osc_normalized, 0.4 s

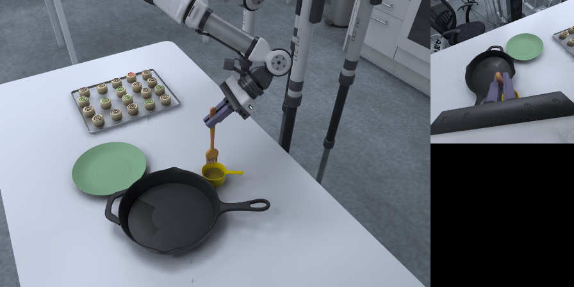R 563 329 978, 78 -14 -61, -18 -98 0, 6. Base. Camera 923 977 1590, -37 -63 -68, -87 50 0

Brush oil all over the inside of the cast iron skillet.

[0.004, 0.005, -0.308, 0.013, 0.056, -0.001, 1.00, 0.000, 0.000, 0.000]
